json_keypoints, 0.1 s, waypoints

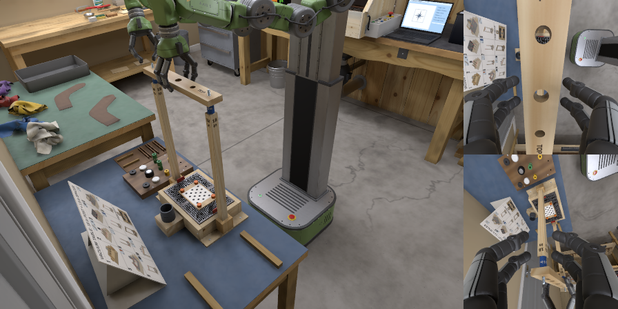R 624 -262 1234, 19 46 -87, -93 38 0, 34, tips 19 -25 147, 18 25 146, -18 25 146, -18 -24 146. L 677 41 1239, -1 0 -100, -100 0 1, 65, tips 18 41 146, 18 -41 146, -18 -41 146, -18 41 146. Base. Camera 1174 908 1663, -50 -63 -60, -75 66 -6
{"right": {"points": [601.5, -316.9, 1337.7, 649.3, -271.9, 1233.7, 598.8, -251.3, 1233.7], "thumb": [18.5, -25.2, 146.6], "index": [18.4, 25.3, 146.2], "middle": [-18.4, 24.7, 146.4], "ring": [-18.4, -24.4, 146.2]}, "left": {"points": [677.7, 40.7, 1358.6, 634.4, 41.1, 1238.8, 719.7, 41.1, 1238.4], "thumb": [17.8, 40.6, 145.9], "index": [18.4, -40.8, 146.1], "middle": [-18.4, -41.2, 146.5], "ring": [-18.4, 41.0, 146.2]}, "base": [0.0, 0.0, 0.000]}

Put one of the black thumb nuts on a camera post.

{"right": {"points": [593.8, -313.7, 1318.4, 640.1, -268.1, 1214.3, 592.7, -248.8, 1214.3], "thumb": [18.5, -20.7, 145.6], "index": [18.4, 19.9, 144.6], "middle": [-18.4, 19.2, 144.9], "ring": [-18.4, -19.0, 144.7]}, "left": {"points": [678.7, 42.1, 1378.9, 635.2, 41.9, 1259.1, 721.1, 41.2, 1258.7], "thumb": [17.8, 40.4, 145.9], "middle": [-18.4, -41.3, 146.5], "ring": [-18.4, 41.2, 146.2]}, "base": [-0.8, 0.4, 0.000]}
